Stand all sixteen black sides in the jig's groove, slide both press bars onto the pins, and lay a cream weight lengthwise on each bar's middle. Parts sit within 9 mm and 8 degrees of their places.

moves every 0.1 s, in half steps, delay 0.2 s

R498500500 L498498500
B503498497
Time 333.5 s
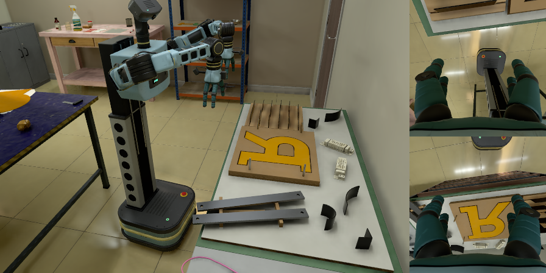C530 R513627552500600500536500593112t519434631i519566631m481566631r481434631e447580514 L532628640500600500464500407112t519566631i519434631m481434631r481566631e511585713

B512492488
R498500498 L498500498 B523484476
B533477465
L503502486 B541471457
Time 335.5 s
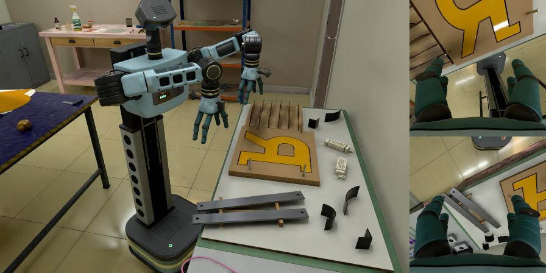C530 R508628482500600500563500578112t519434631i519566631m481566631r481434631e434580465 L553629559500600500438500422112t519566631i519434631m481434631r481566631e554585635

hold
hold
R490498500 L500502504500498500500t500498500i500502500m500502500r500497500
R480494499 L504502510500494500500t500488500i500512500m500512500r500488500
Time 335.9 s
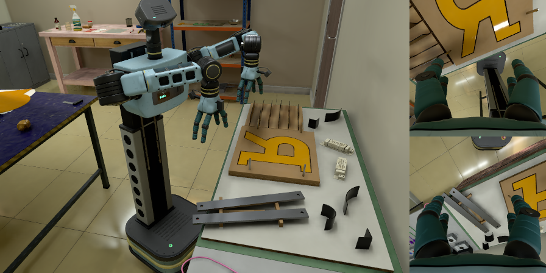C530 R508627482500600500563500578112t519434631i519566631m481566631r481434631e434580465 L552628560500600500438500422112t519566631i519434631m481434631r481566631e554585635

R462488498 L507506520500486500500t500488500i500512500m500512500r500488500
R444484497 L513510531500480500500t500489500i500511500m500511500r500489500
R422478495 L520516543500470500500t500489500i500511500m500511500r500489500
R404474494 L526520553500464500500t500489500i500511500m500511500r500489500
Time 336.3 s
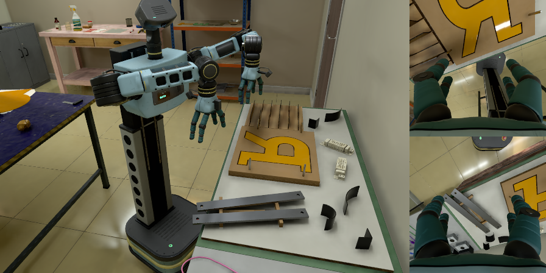C530 R503626482500600500563500578112t519434631i519566631m481566631r481434631e429580464 L554629562500600500442500418092t519554631i519445631m481445631r481554631e554586638

R386468491 L529524563500458500500t500489500i500511500m500511500r500489500
R374466492 L533524568500454498500t500489500i500511500m500511500r500489500
R374466490 L535526572500452498500t500489500i500511500m500511500r500489500
R380470491 L537528572502452498500t500489500i500511500m500511500r500489500
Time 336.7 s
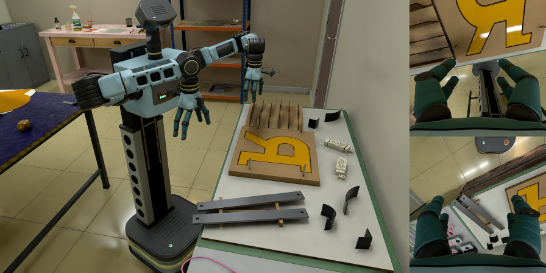C530 R487622480501600500563499578112t519434631i519566631m481566631r481434631e413582462 L559633571499600499462499408067t519541631i519457631m481457631r481542631e552591647

R396474493 L537528572502452500500t500488500i500511500m500511500r500488500
R414478494 L537528572502452500500t500488500i500512500m500512500r500488500
R438482497 L537528572500450500500t500489500i500512500m500512500r500488500
R456488498 L537528574500450500500t500494499i500511499m500511499r500494499
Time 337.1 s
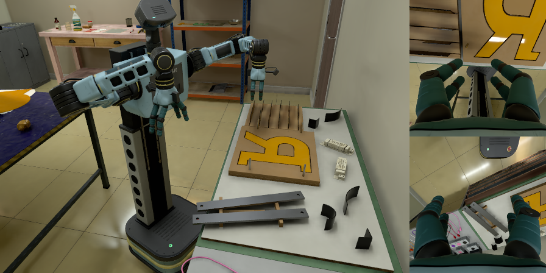C530 R469617479501600500563499578112t519434631i519566631m481566631r481434631e398587463 L565638583500600500488500401040t519526632i519470632m481470632r481529632e547597656

L537528574500450498500t500496499i500506499m500506499r500494499
R488496499 L537528572502452498500t500497499i500504499m500504499r500495499
L535528572502452498500t500493498i500510497m500510497r500489497
L535528572502452500500t500499500i500503500m500503500r500497500
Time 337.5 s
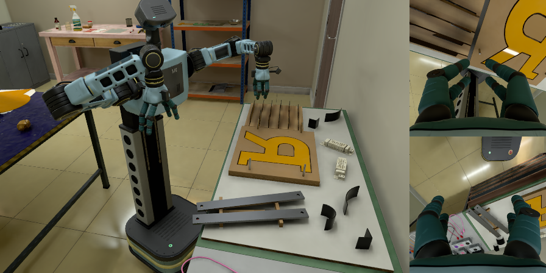C530 R464616478500600500563500578112t519434631i519566631m481566631r481434631e394589464 L571642595500600499516499401024t519519631i519479631m481479631r481521631e542602664

L535528572502452500500t500495498i500510497m500510497r500491497
L537528572500450500500t500503501i500497501m500497501r500503501
L537528572500450500500
L537526572500450498500r500505502
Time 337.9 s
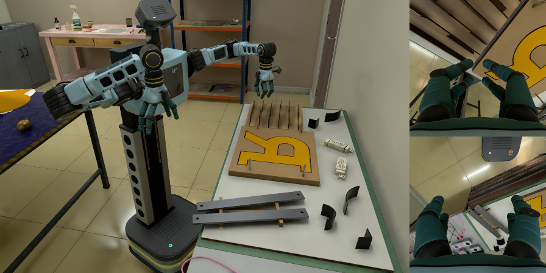C530 R464616478500600500563500578112t519434631i519566631m481566631r481434631e395589464 L577647606499600500542500409012t519515629i519487629m481487629r481514629e537606670

L535526572502452498500t500502501i500497501m500497501e473520517
L535528572502452498500e477520517
L535528572502452500500e479516515
L535528572500452500500e479516513
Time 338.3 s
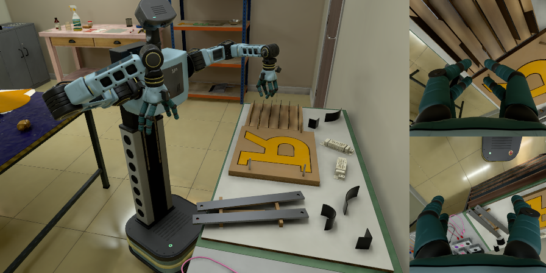C530 R464616478500600500563500578112t519434631i519566631m481566631r481434631e395589464 L583652618500600500566500424021t519519631i519482631m481482631r481519631e532609673

L537526572502450500500
L537526572500450498500
L535526570502452498500
L533526568502454498500
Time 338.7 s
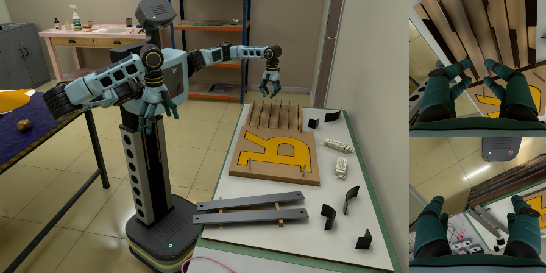C530 R464616478500600500563500578112t519434631i519566631m481566631r481434631e395589464 L590656629499600500584500445022t519519631i519481631m481481631r481519631e529611675

L529524561502460500500
L524522551500466500500
L518518539500474498500
L511514527500482498500
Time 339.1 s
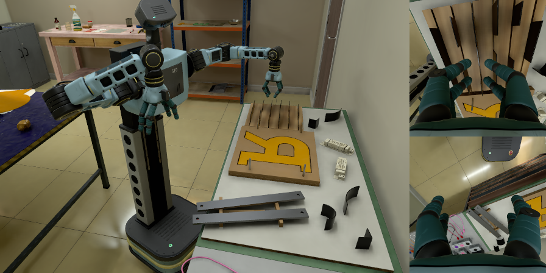C530 R464616478500600500563500578112t519434631i519566631m481566631r481434631e395589464 L595661640499600500594501467022t519519631i519481631m481481631r481519631e528611676

L507510516502488498500
L504506510
L500504504
hold
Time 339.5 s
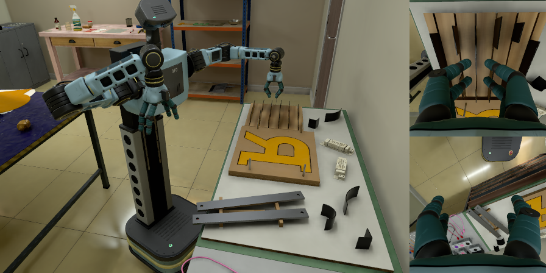C530 R464616478500600500563500578112t519434631i519566631m481566631r481434631e395589464 L597663643500600500597500475022t519519631i519481631m481481631r481519631e528611676

hold
hold
L498498500
hold
R496500500 L498496500
R494500500 L496496500
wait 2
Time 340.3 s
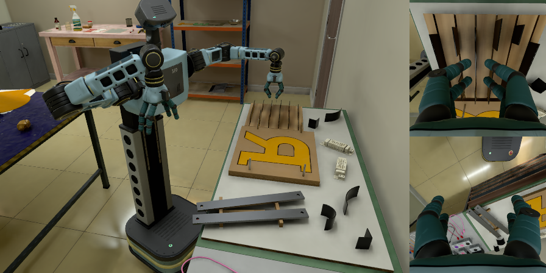C530 R464616478500600500563500578112t519434631i519566631m481566631r481434631e394589464 L597663643500600501597500475022t519519631i519481631m481481631r481519631e528611676

hold
hold
L504500504
L510504510
L521508519
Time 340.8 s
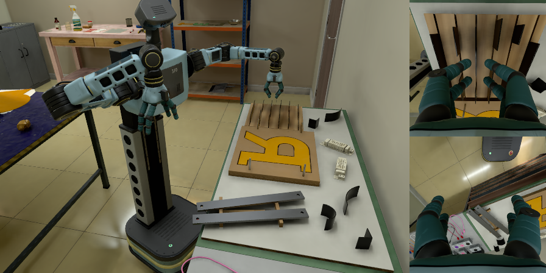C530 R464616478500600500563500578112t519434631i519566631m481566631r481434631e394589464 L597663643500600501597500475022t519519631i519481631m481481631r481519631e528611676

L535516530
L548526540
L558536549
L556546547
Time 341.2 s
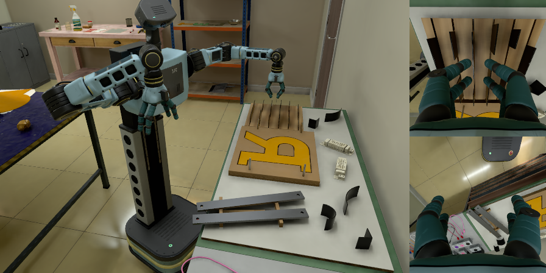C530 R464616478500600500563500578112t519434631i519566631m481566631r481434631e394589464 L601665647499600500597501475022t519519631i519481631m481481631r481519631e531610674

L546554540500500498500
L529554525
L511550515t500495500i500504500m500504500r500495500
L502540506
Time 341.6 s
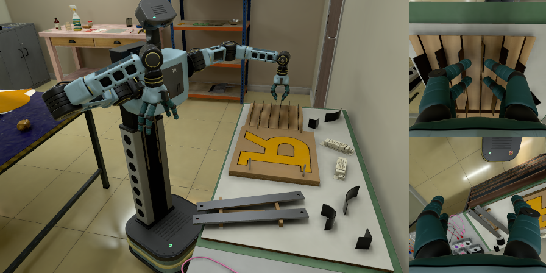C530 R464616478500600500563500578112t519434631i519566631m481566631r481434631e394589464 L610673654499600500597501475022t519519631i519481631m481481631r481519631e536608670

L498528502t500495500i500504500m500504500r500495500
Lt500495500i500504500m500504500r500495500
L498506500t500495500i500504500m500504500r500495500
Lt500495500i500504500m500504500r500495500
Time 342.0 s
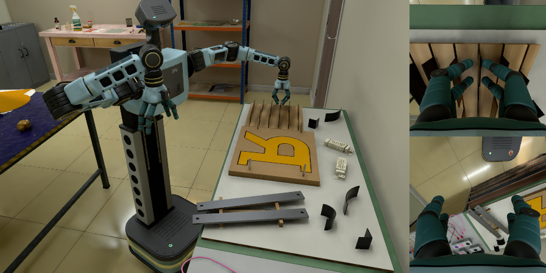C530 R464616478500600500563500578112t519434631i519566631m481566631r481434631e394589464 L611679655500600500597500475013t519514631i519485631m481485631r481514631e537608669

Lt500495500i500504500m500504500r500495500
Lt500495500i500504500m500504500r500495500
Lt500495500i500504500m500504500r500495500
Lt500499500i500500501m500502500
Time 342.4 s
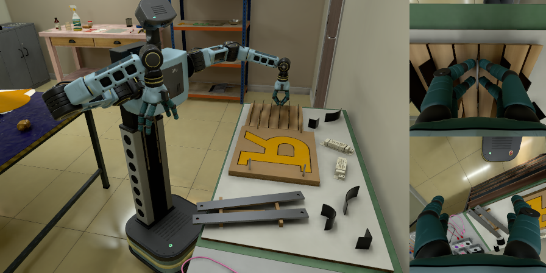C530 R464616478500600500563500578112t519434631i519566631m481566631r481434631e394589464 L611680655500600500597500475002t519508631i519489631m481490631r481509631e538608669

Lt500495497i500507497m500507497r500494497
Lt500491495i500515493m500514493r500487493
Lt500487493i500520489m500520489r500482489
Lt500488494m500519490r500483490
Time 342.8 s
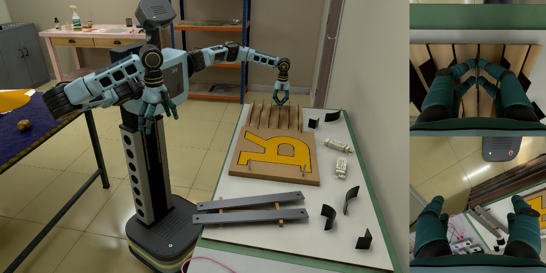C530 R464616478500600500563500578112t519434631i519566631m481566631r481434631e394589464 L611680655500600500597500475000t519506631i519490631m481491631r481506631e537608669

L498490500
L498480500m500518491r500484491
L496466500
L496452498
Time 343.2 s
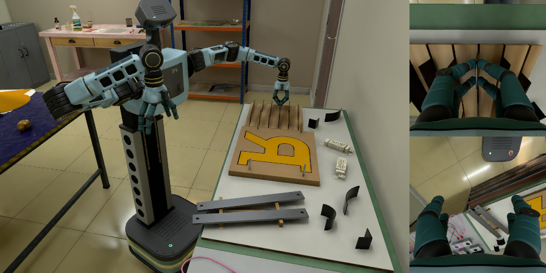C530 R464616478500600500563500578112t519434631i519566631m481566631r481434631e394589464 L611680655500600500597500475000t519505630i519492631m481492630r481505630e537608669

L498434498
L498420498
L495416482500506500500
L490420462500514500500
